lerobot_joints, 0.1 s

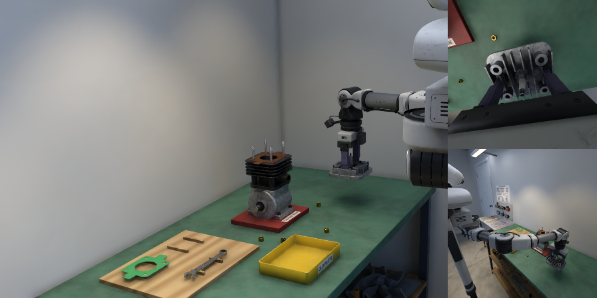R joints 85 97 -96 64 -81 88 -21, 631 -517 132, 0 0 -100, -1 -100 0, 79. Torso joints 661. Base. Camera -61 1241 680, 54 -80 -25, -84 -55 -6
{"j1.pos": 84.8, "j2.pos": 97.0, "j3.pos": -95.5, "j4.pos": 63.9, "j5.pos": -81.2, "j6.pos": 88.1, "j7.pos": -20.7, "grip.pos": 72, "t1.pos": 661.1, "forward.pos": 0.0, "left.pos": 0.0, "turn_left.pos": 0.0}

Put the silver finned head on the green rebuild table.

{"j1.pos": 85.1, "j2.pos": 92.7, "j3.pos": -98.2, "j4.pos": 63.9, "j5.pos": -83.9, "j6.pos": 83.7, "j7.pos": -21.0, "grip.pos": 59, "t1.pos": 661.3, "forward.pos": 0.0, "left.pos": 0.0, "turn_left.pos": 0.0}
